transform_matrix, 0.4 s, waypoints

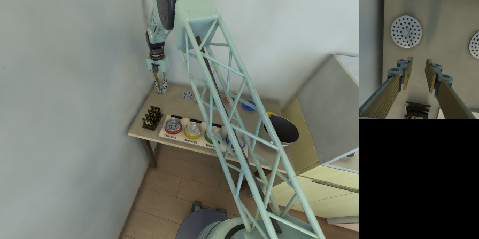R 813 574 82, -2 -2 -100, 0 -100 2, 32. Base. Camera 53 230 758, 60 16 -79, 26 -97 0
matrix: 1.000 0.001 -0.024 0.813 0.000 -1.000 -0.017 0.574 -0.024 0.017 -1.000 0.082; gripper: 0.032
base: 0.000 0.000 0.000

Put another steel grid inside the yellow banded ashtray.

matrix: 1.000 0.001 0.002 0.881 0.001 -1.000 0.000 0.617 0.002 0.000 -1.000 0.075
